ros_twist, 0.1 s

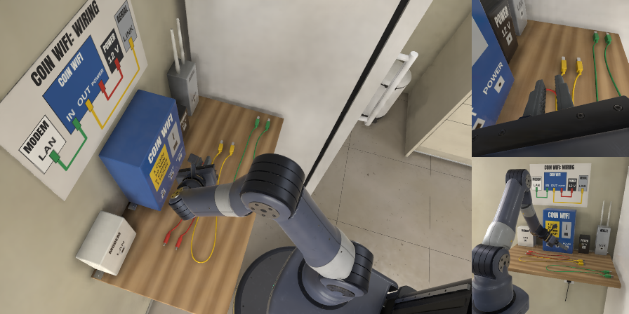R 551 -95 73, 33 -79 -52, -79 -53 31, 18. Camera 232 288 988, 23 -43 -87, -84 -53 4

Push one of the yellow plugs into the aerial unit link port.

twist: {linear: {x: -0.004, y: 0.001, z: -0.015}, angular: {x: 0.04, y: -0.12, z: -0.21}}
gripper: {position: 0.018}
